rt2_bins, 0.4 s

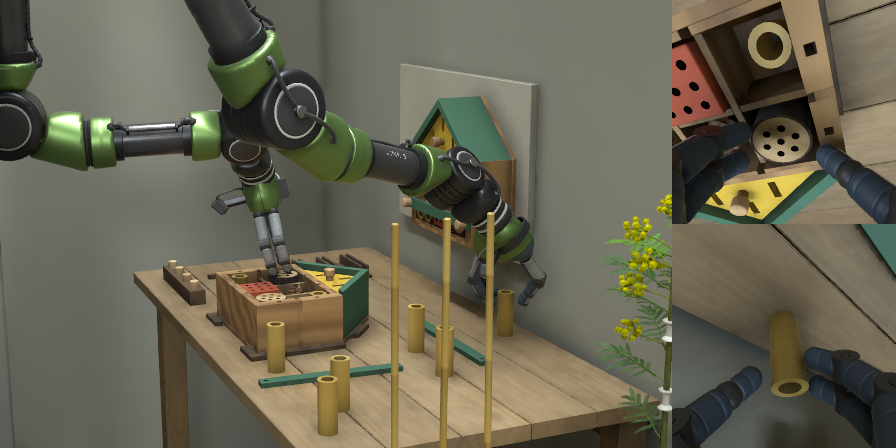R 710 -155 65, 37 29 -88, -58 81 3, 31, tips 0 -25 146, 12 23 147, -12 25 147. L 459 118 99, 17 -16 -97, 55 83 -4, 47, tips 0 32 145, 12 -32 147, -12 -32 147. Base. Camera -424 -1413 555, 53 82 -22, 84 -55 -1

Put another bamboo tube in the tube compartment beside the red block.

0 127 128 127 128 128 128 245 128 132 128 128 124 128 128 124 128 133 159 155 138 138 114 148 128 129 129 128 127 128 128 127 128 128 128 128
